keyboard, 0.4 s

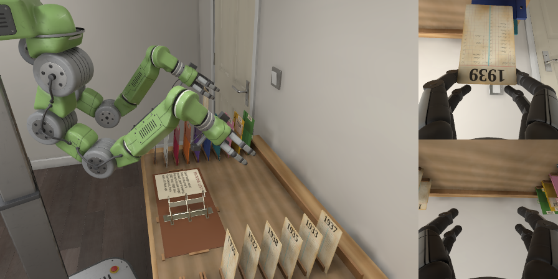R 85 461 831, 64 71 31, -39 -5 92, 106, tips 18 -61 146, 18 61 147, -18 61 147, -18 -61 147. L 3 394 1201, 79 59 19, -24 0 97, 75, tips 18 48 147, 18 -43 147, -18 -41 147, -18 40 147. Base. Camera 719, -1 46 89, 100 1 0

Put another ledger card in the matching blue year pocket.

R> d11 r16 s19 k1 e7 l3 L> d3 f38 w3 x15
